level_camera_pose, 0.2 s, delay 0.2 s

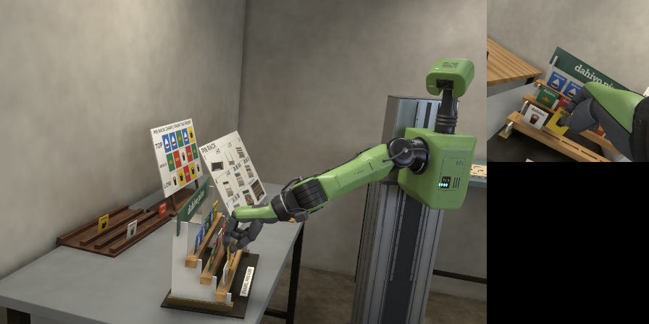R 5 440 944, -37 93 -5, -92 -36 16, 0, tips 20 48 121, 20 60 126, 5 35 76, -9 33 67. Base. Camera 552, 2 23 97, 100 -7 0
R501610486463593495408464516000t500500500i500500500m500500500r500500500 B500500500

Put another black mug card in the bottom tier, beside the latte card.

R501612486463593495408465516000t501507497i500493498m500499501r500499499
